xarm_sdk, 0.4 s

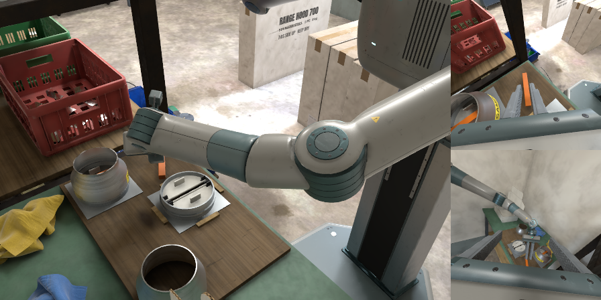R 375 -364 436, 57 71 -41, 81 -56 17, 128. L 576 -286 75, -27 -61 -75, -91 41 0, 22. Camera 841 460 707, -41 -66 -63, -85 53 -1
right.set_servo_cartesian([375.5, -364.2, 436.1, 157.9, -63.9, 75.6])
right.set_gripper_position(850)
left.set_servo_cartesian([575.6, -286.4, 75.5, -179.9, -41.8, -114.1])
left.set_gripper_position(144)

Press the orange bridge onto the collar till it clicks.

right.set_servo_cartesian([375.5, -364.3, 436.0, 157.7, -63.8, 75.8])
left.set_servo_cartesian([569.0, -304.5, 53.3, -180.0, -41.8, -113.5])
left.set_gripper_position(224)
